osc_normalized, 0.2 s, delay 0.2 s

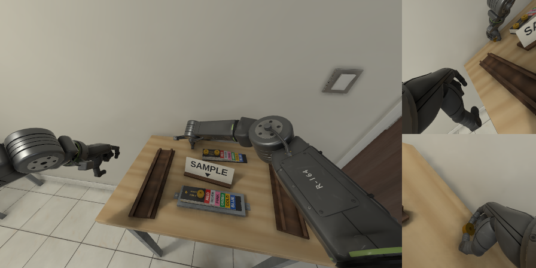R 661 31 -1, 0 0 -100, 100 0 0, 12, tips 14 22 90, 15 55 91, 6 37 60, -9 34 53, -18 33 48. L 430 298 134, 1 0 -100, -99 17 -1, 33, tips 13 -8 91, 13 -70 93, 6 -37 62, -9 -34 56, -18 -32 49. Base. Camera 139 0 507, 77 -2 -64, -2 -100 0

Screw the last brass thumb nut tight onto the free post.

[0.000, 0.000, 0.000, 0.000, 0.000, 0.000, 1.00, 0.000, 0.000, 0.000, 0.000, 0.000, 0.000, 0.000, 0.000, -0.010, 0.000, 0.000, 0.000, 0.000, 0.000, 0.000, 0.000, 0.000, 0.000, 0.000, 0.000, 0.000, 0.18, 0.000, 0.000, 0.000, 0.000, 0.000, 0.000, 0.000, 0.000, 0.000, 0.000, 0.000, 0.000, 0.000, 0.000, 0.000, 0.000, 0.000, 0.000]
